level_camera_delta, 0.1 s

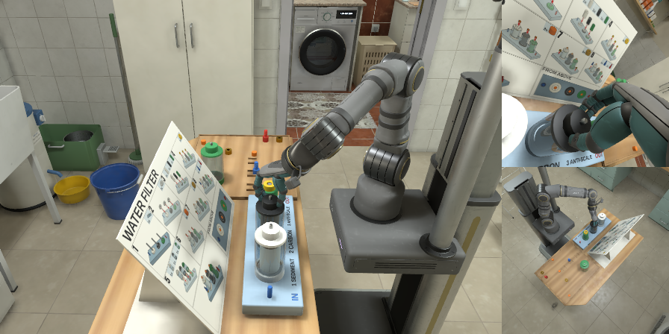R 43 524 671, 0 100 0, -76 0 65, 30, tips 9 18 104, 20 60 105, 5 60 105. Base. Camera 684, 0 55 84, 100 0 0

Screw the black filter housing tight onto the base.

R500500500500500500485t512524493i498489497m500490496 B500500500
